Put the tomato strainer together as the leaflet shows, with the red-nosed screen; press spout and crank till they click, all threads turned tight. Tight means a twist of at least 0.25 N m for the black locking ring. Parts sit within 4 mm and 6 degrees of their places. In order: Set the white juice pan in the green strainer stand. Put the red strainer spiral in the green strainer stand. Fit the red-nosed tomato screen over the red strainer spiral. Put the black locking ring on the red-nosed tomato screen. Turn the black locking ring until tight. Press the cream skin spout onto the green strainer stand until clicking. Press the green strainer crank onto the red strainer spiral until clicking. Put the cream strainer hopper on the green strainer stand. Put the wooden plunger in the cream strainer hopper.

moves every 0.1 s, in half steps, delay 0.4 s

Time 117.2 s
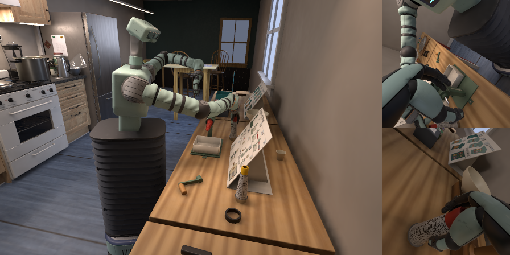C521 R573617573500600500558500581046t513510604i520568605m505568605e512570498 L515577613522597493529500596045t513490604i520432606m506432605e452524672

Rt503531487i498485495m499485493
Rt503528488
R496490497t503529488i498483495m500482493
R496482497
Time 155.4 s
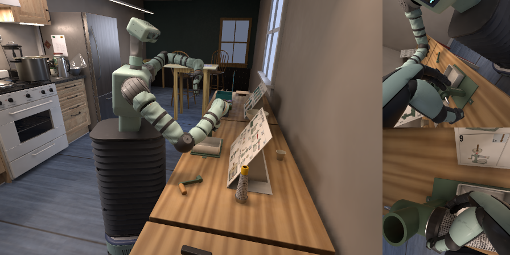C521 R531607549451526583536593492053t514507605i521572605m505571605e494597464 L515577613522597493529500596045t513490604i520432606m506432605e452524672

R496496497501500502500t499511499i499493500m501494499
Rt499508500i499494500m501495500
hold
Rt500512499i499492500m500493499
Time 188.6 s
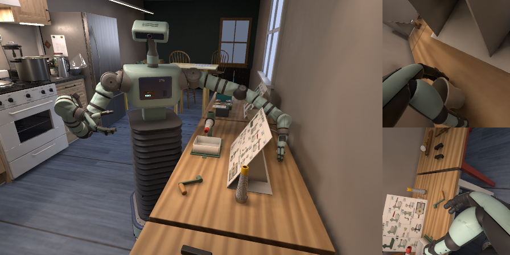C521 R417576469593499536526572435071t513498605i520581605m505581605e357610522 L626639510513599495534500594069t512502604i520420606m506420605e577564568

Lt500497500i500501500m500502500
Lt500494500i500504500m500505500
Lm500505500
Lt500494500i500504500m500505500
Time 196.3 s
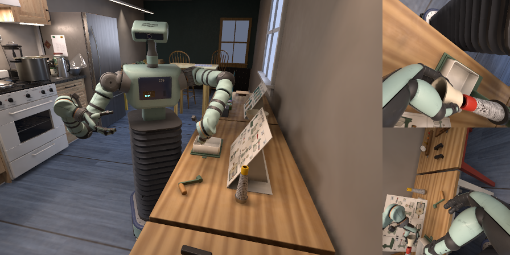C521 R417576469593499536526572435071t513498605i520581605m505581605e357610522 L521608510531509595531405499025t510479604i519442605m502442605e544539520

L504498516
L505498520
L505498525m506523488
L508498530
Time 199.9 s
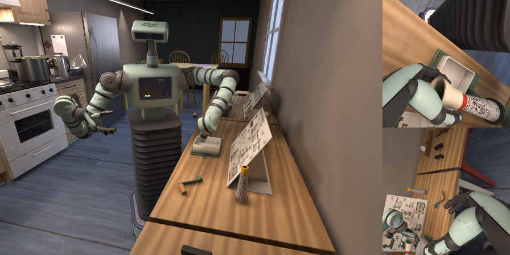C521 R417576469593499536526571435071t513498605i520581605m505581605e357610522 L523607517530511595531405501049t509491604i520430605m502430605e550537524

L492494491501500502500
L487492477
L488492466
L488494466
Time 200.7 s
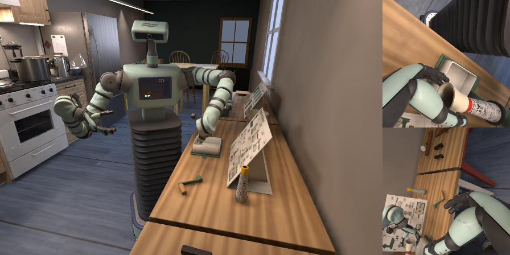C521 R417576469593499536526572435071t513498605i520581605m505581605e357610522 L520606510530510595532405500064t512499604i520422605m505423605e546538521

hold
hold
L499486489498496501500
L495474475496490505500
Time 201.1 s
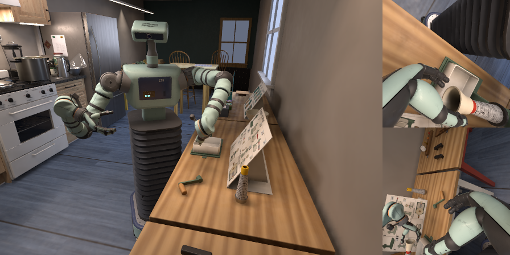C521 R417576469593499536526571435071t513498605i520581605m505581605e357610522 L519606507530510595532405500064t512499604i520422605m505423605e542539519

L495466466489476513500
L496464465484462521500
L501468469482456524500
L505472476481454527500
L506476483480454530500
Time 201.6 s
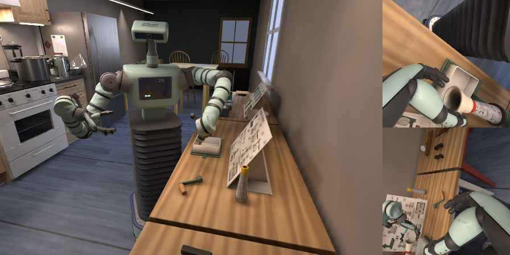C521 R417576469593499536526572435071t513498605i520581605m505581605e357610522 L518603504527512596534406503064t512499604i520422605m505423605e542538519

L506478485480456530500
L506482490479456532500
L506484494477456533500
L508486498475458533500
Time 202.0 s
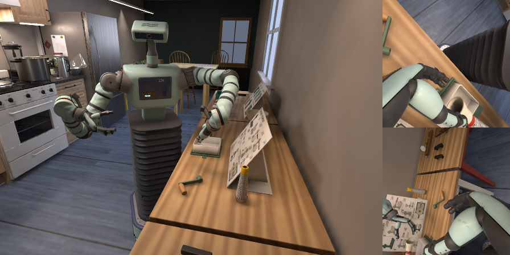C521 R417576468593499536526571435071t513498605i520581605m505581605e357610522 L517598497497526597544413524064t512499604i520422605m505423605e552538526

L507488501475460533500
L509492504472460532500
L508492507469462531500
L509494511466462529500
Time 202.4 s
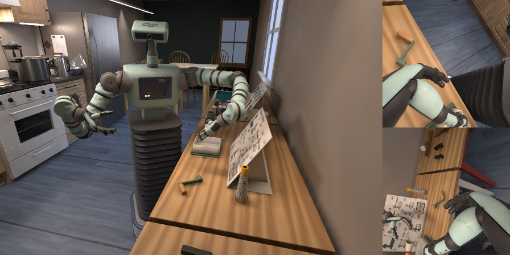C521 R417576469593499536526571435071t513498605i520581605m505581605e357610522 L516594493459535584550431553064t512499604i520422605m505423605e565542539

L511496515464462525500
L512496521462462522500
L512498525461462520500
L512500530460462515500
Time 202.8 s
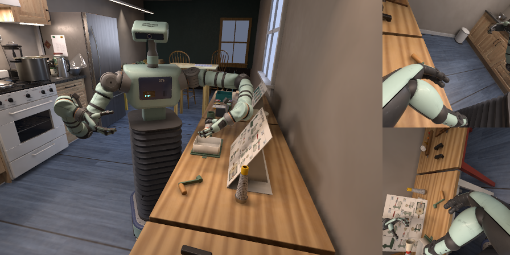C521 R417576469593499536526571435071t513498605i520581605m505581605e357610522 L517592492426536556542460582064t512499604i520422605m505423605e575547556

L514502533463460512500
L515502535465460508500
L514502538471464505500
L518500540475466505500
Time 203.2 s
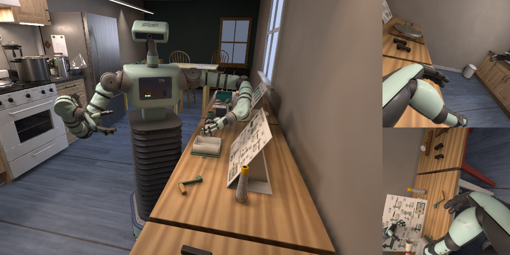C521 R417576469593499536526571435071t513498605i520581605m505581605e357610522 L519591495408534521520492598064t512499604i520422605m505423605e580552575

L523496545477468504500
L535484554483474503500
L544474558490482503500
L538470543495492503500
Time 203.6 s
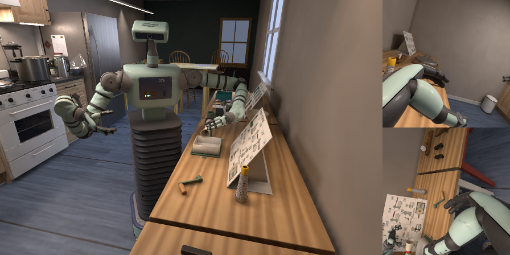C521 R417576469593499536526571435071t513498605i520581605m505581605e357610522 L523591500406530485491519598064t512499604i520422605m505423605e579559595

L525470525497498502500
L512480509e496492514
Le498500505
L499496503
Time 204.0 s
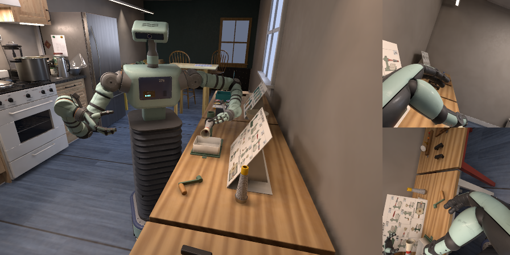C521 R417576469593499536526571435071t513498605i520581605m505581605e357610522 L531588511411526463471530591064t512499604i520422605m505423605e575561615

hold
hold
B499500503
B498500510
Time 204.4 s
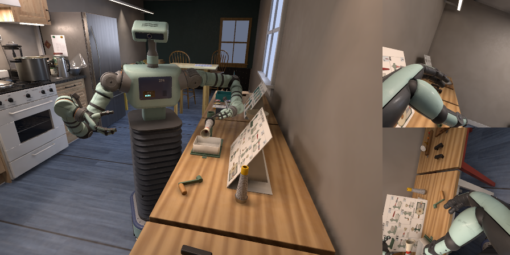C521 R417576469593499536526572435071t513498605i520581605m505581605e357610522 L535584513411524462470531590064t512499604i520422605m505423605e574557618

B497500518
B496499525
B494499532
B493499539
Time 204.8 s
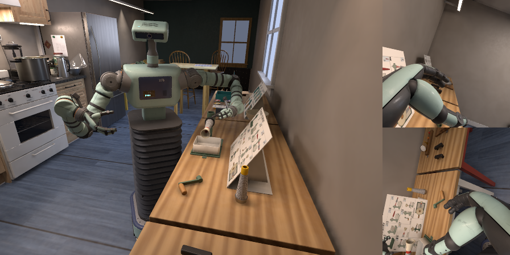C521 R418576469593499537526572435071t513498605i520581605m505581605e357610522 L536584514411524462470531590064t512499604i520422605m505423605e574557619

B492498546
B491498552
B490498558
B490498562
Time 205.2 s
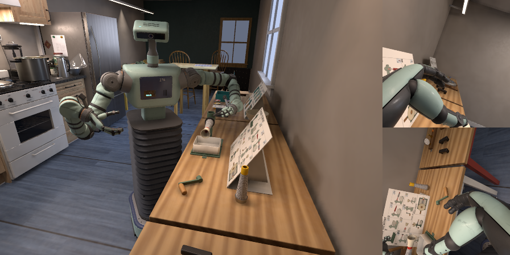C521 R425576469590499544531572437071t513498605i520581605m505581605e361610517 L539584523414524455463531588064t512499604i520422605m505423605e570557630

B489498567
B487497571
B487497574
B487497577
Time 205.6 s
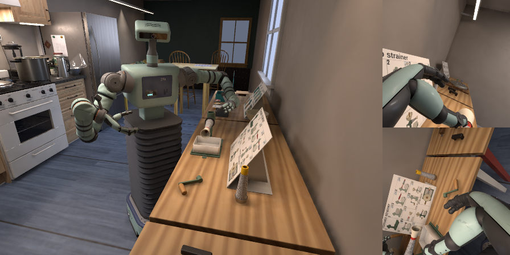C521 R441576471582499557541572443071t513498605i520581605m505581605e370610508 L545584542422524442450531581064t512499604i520422605m505423605e558557653

B486497579
B486497580
B486497581
B486497581
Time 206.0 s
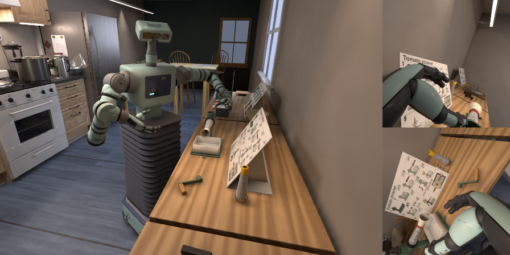C521 R462576477567499574552572453071t513498605i520581605m505581605e385610498 L548584570437524426433531568064t512499604i520422605m505423605e536557681

B486497580
B487497579
B487497577
B487497574
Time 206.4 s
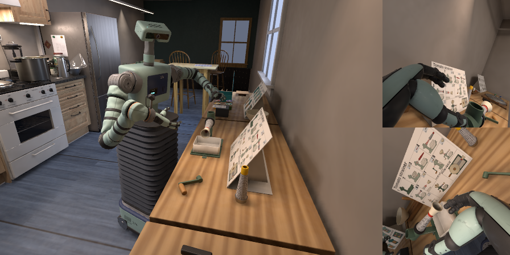C521 R481576488550499587561572466071t513498605i520581605m505581605e403610491 L545584597454524414420531551064t512499604i520422605m505423605e505557706

B488497571
B488498567
B489498562
B490498557
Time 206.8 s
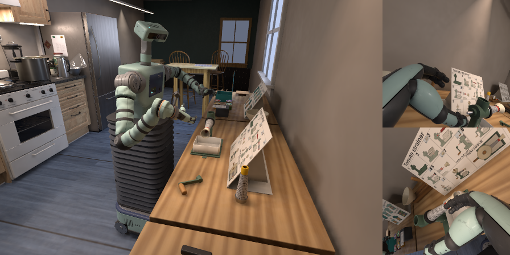C521 R501576508524499597568572484071t513498605i520581605m505581605e423610489 L533584630480524405409531527064t512499604i520422605m505423605e469557722

B491498551
B492498546
B493499539
B495499532
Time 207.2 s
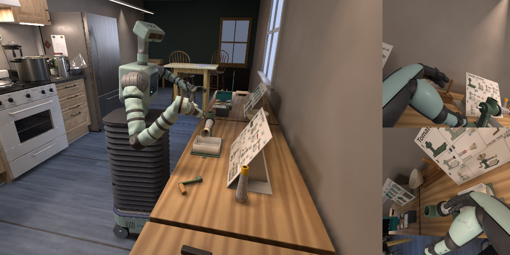C521 R512576526503499600570571499071t513498605i520581605m505581605e440610491 L517584652500524403405531508064t512499604i520422605m505423605e436557729

B496499525
B497500518
B498500510
hold
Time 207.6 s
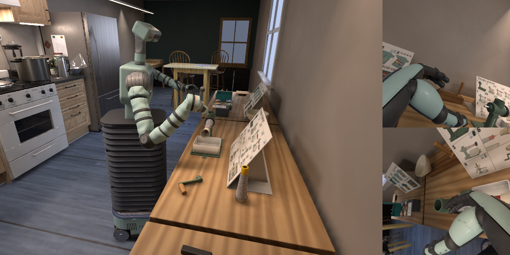C521 R518576540488499599569571509071t513498605i520581605m505581605e451610495 L504584665514524404405531494064t512499604i520422605m505423605e413557729

hold
hold
hold
hold
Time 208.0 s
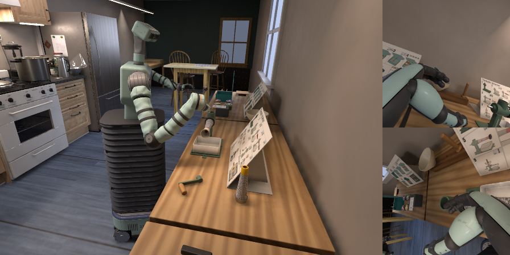C521 R519576546483499598569572513071t513498605i520581605m505581605e455610497 L498584670520524405406531488064t512499604i520422605m505423605e403557728

hold
hold
R506500494497504499500
R520506482495512498500
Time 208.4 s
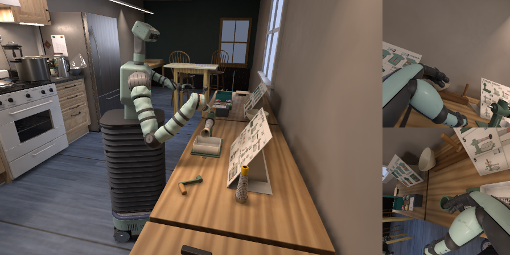C521 R519576545483499598569572513071t513498605i520581605m505581605e455610497 L498584670520524405406531488064t512499604i520422605m505423605e403557728

R535512469490524499500e505504509
R550516451486536499500e509506516
R562522431481546499500e511506519
R570528408478556501500e512508521
R569534386475566505500e516508523
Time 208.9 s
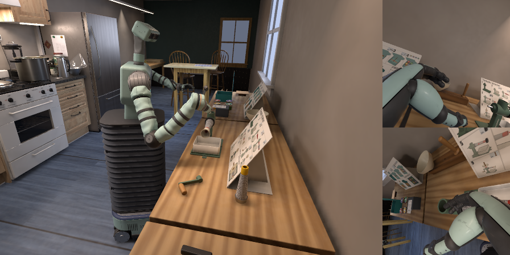C521 R521576544485501599569571510071t513498605i520581605m505581605e455610497 L498584670520524405406531488064t512499604i520422605m505423605e403557728

R560540363475574509500e516510528
R545546344474580515500e517508530
R521554334472586520500e519508533
R492562328474590526500e518510536
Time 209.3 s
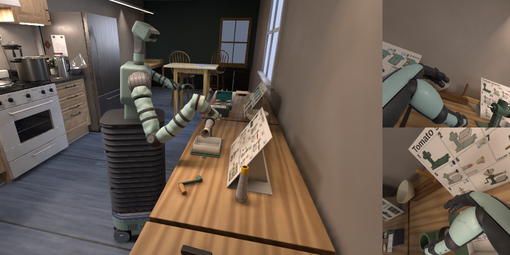C521 R536583528520515597567570475071t513498605i520581605m505581605e458611500 L498584670520524405406531488064t512499604i520422605m505423605e403557728

R462566331477588532500e519508538
R432568348478586538500e519506538
R409568368479584544500e519504538
R393566392483578547500e518504536
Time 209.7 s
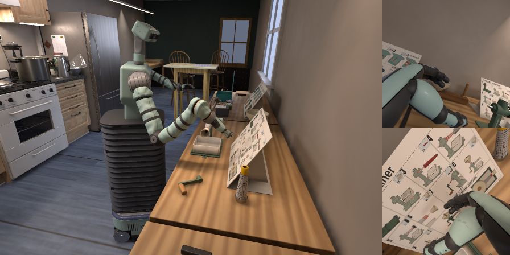C521 R548595494566536566531567432071t513498605i520581605m505581605e461612506 L498584670520524405406531488064t512499604i520422605m505423605e403557728

R383558419485572547500e514502533
R382548442485564547500e513502532
R390538463487554546500e514500529
R401528480492546543500e514500524
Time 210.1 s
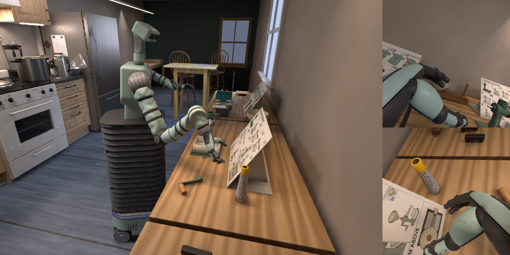C521 R535611458576564510465554423071t513498605i520581605m505581605e465614513 L498584670520524405406531488064t512499604i520422605m505423605e403557728

R417518492494538538500e511500519
R436512500494528531500e507500517
R454506500495520524500e505498513
R473502501496512514500
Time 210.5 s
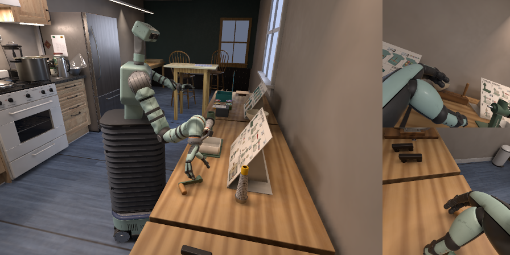C521 R512622444551583476423531444071t513498605i520581605m505581605e468614520 L498584670520524405406531488064t512499604i520422605m505423605e403557728

R488500500498506505500
R495498498
hold
hold
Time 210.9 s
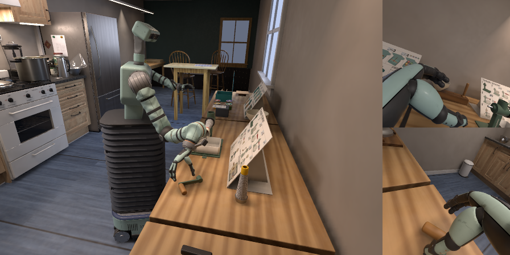C521 R494626442518591462406505466071t513498605i520581605m505581605e470614524 L498584670520524405406531488064t512499604i520422605m505423605e403557728

R501508497500498500500t500502500i500498500m500498500
R501520497t500507500i500492500m500492500
R501530497500496500500t500512500i500488500m500488500
R501538497t500508500i500494500m501493500
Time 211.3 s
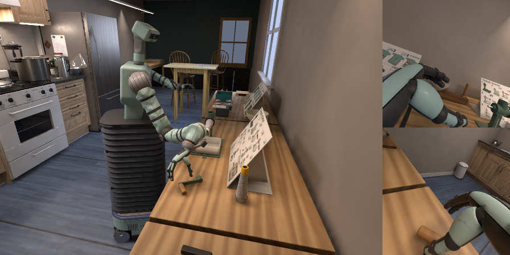C521 R492627442515591461405502469071t513498605i520581605m505581605e470614524 L498584670520524405406531488064t512499604i520422605m505423605e403557728

R501538497t500511500i500495500m500495500
R499534498t500500499i500498500m500498500
R497526499t500502500
R498516501t501518497i499489499m500489498
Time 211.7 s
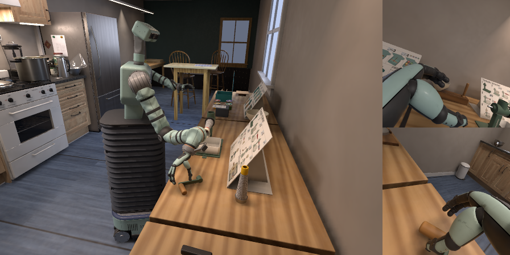C521 R493631441515591461406502467058t513504605i520574605m505574605e468615524 L498584670520524405406531488064t512499604i520422605m505423605e403557728

R500508500t500501500i500498500m500498500
hold
hold
Rm500502500
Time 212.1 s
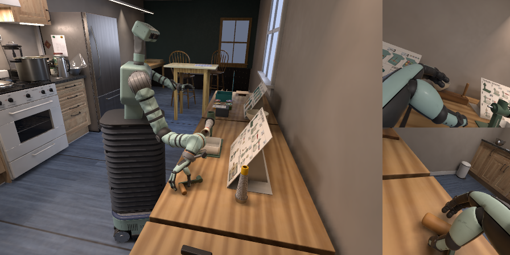C521 R493639441516591461406502467046t513510604i520569605m505569605e465616524 L498584670520524405406531488064t512499604i520422605m505423605e403557728

Rt500502500i500497500m500497500
Rt500509500i500491500m500491500
Rt500512500i500488500m500488500
Rt500511500i500488500m500488500
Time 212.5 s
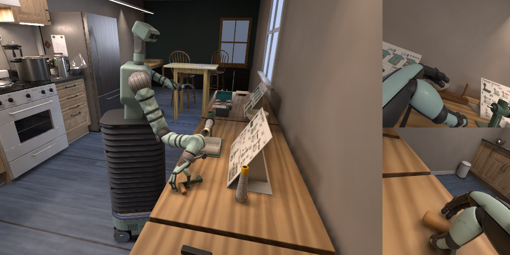C521 R493640441516591461406502467043t513512604i520567605m505567605e465616524 L498584670520524405406531488064t512499604i520422605m505423605e403557728

R497498499t500502500i500498500m500498500
Rt501511497i499495498m500495498
Rt502523492i498490496m500491495
Rt503529488i498486495m499486494
R497496499m499487494
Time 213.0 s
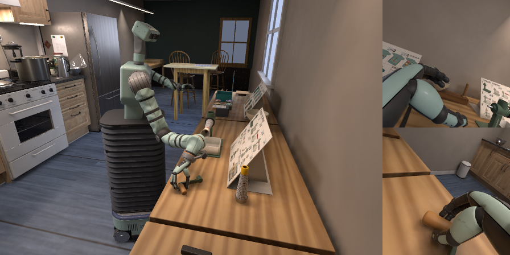C521 R493640441516591461406502467022t513522604i520556606m505556605e465616524 L498584670520524405406531488064t512499604i520422605m505423605e403557728

R497490499t503528488i499484495m499485494
R497480499502500499500
R499462498e510496494
R499448498i497486495e514492492
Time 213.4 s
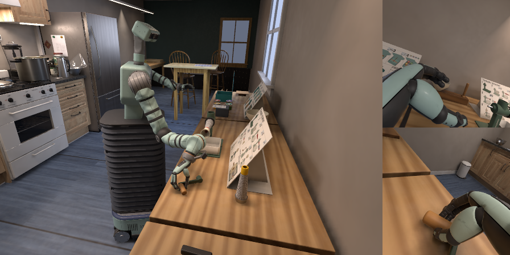C521 R493640441516591461406502466018t513525604i519555605m505555605e465616524 L498584670520524405406531488064t512499604i520422605m505423605e403557728

R497450499
R497458499
R499476498
hold
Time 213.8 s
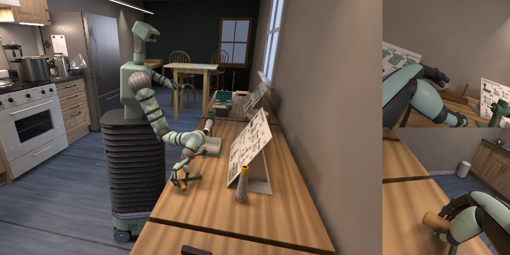C521 R493634441516591462406503466017t512524604i521553605m505554605e466616524 L498584670520524405406531488064t512499604i520422605m505423605e403557728

hold
hold
hold
R502478503
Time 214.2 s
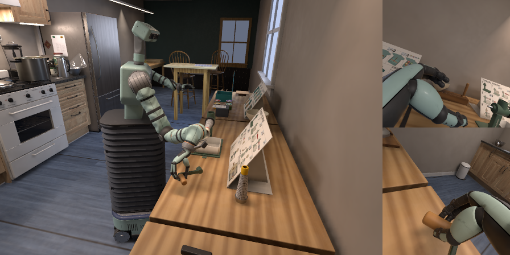C521 R493627441516591462406503466017t512524604i519554605m504554605e469614523 L498584670520524405406531488064t512499604i520422605m505423605e403557728

R507456508500498500500
R526436522499492498500
R547426538496484497500
R562430552495474496500e524490526
R570440564494468494500e515496531
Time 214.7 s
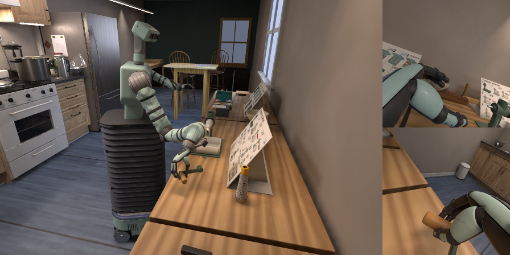C521 R493624441516591462406503466017t512524604i519554605m504554605e470614524 L498584670520524405406531488064t512499604i520422605m505423605e403557728

R572452570493466492500e510498538
R571458573493464492500e504498539
R573466576495462491500e501500538
R573472581495462491500e498500538
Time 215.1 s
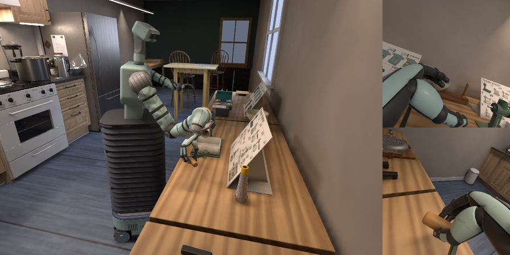C521 R503611449523590462411503455017t512524604i519554605m504554605e477611528 L498584670520524405406531488064t512499604i520422605m505423605e403557728

R570476582497460490500e497502536
R568480583499458489500e496502534
R567484586500458488500e493502529
R566486589500458488500e492504514
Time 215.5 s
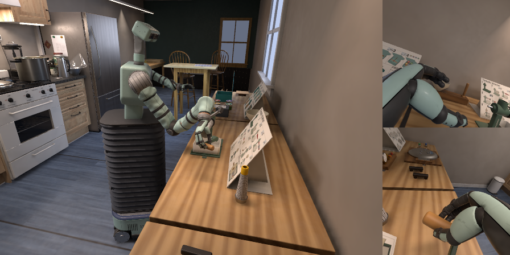C521 R520602466538586466427505432017t512524604i519554605m504554605e478610536 L498584670520524405406531488064t512499604i520422605m505423605e403557728

R560490590501458490500e492504509
R558492591504458491500e495502503
R557494592505456493500e496500497
R555498593506456494500e499500503
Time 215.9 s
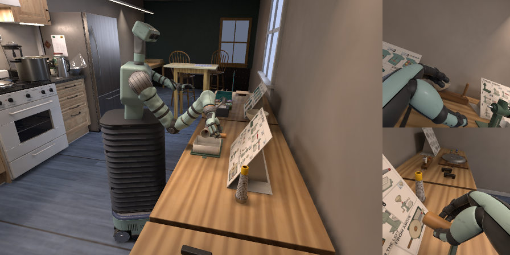C521 R536597485553582478451507413017t512524604i519554605m504554605e477610543 L498584670520524405406531488064t512499604i520422605m505423605e403557728

R551498595507456496500e503496510
R549500599508454498500e507496492
R545502601508452498500e512498464
R542504598507452501500e518494446
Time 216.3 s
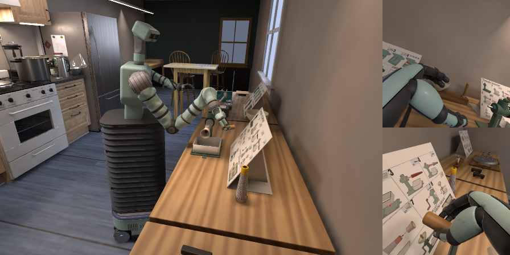C521 R550596507562579497482510402017t512524604i519554605m504554605e475611544 L498584670520524405406531488064t512499604i520422605m505423605e403557728

R538506600508452502500e526484440
R535510602507450505500e531474441
R528512603505450509500e533472465
R523512602503450510500e531474494
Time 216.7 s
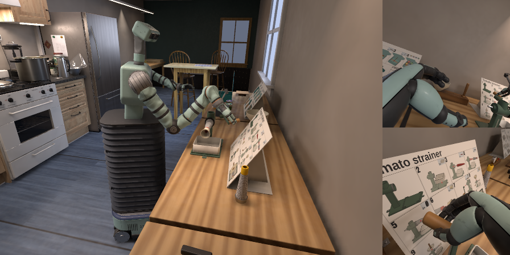C521 R563596533559577524520514403017t512524604i519554605m504554605e477610542 L498585670520524405406531488064t512499604i520422605m505423605e403557728

R518514600503450510500e529476507
R515514600501450511500
R507516595499450510500
R503518590496450509500
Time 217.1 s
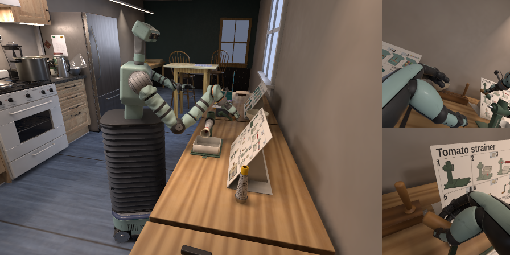C521 R570599557542579545553519417017t512524604i519554605m504554605e484606532 L498584670520524405406531488064t512499604i520422605m505423605e403557728

R494520584494452510500
R486520577493452508500
R478520558492452507500
R471520535492456507500
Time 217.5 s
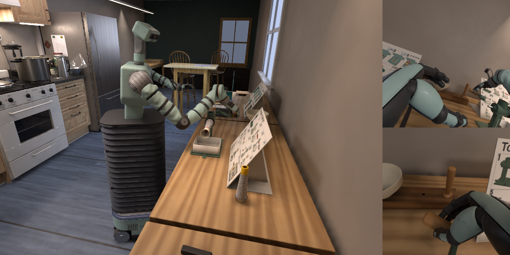C521 R572603580517582554578522442017t512524604i519554605m504554605e490600535 L498584670520524405406531488064t512499604i520422605m505423605e403557728

R470514501496474505500
R476506474499490503500
R486502476
hold
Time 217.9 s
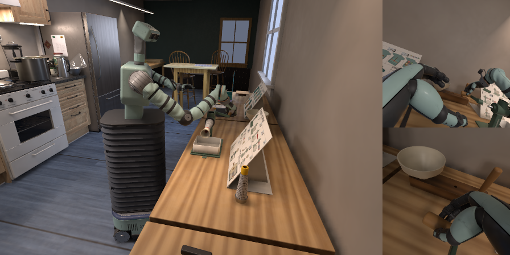C521 R568608595492586550593525472017t512524604i519554605m504554605e494596540 L498585670520524405406531488064t512499604i520422605m505423605e403557728

hold
R499496498
hold
hold
